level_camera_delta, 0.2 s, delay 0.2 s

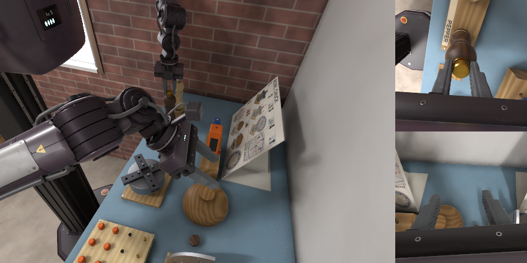R 59 362 275, 74 67 -4, -6 0 -100, 60. L -81 475 759, 0 100 1, 100 0 -5, 24. Base. Camera 680, 5 67 74, 100 -8 0

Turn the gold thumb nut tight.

R500500500 L500501500500599501515 B500500500
